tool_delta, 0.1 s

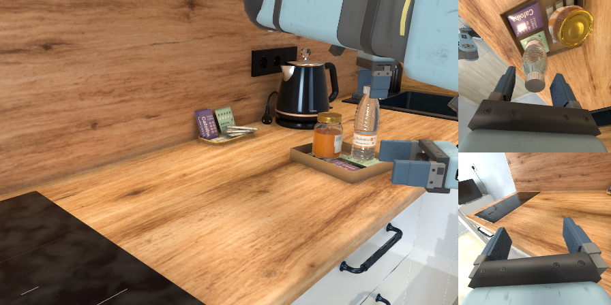R 278 240 656, -99 0 14, 14 0 99, 94. L 330 175 952, 0 100 0, -8 0 100, 64. Camera 366, 0 33 94, 100 -1 0

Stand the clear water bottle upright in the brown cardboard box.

R500500500 L500500500
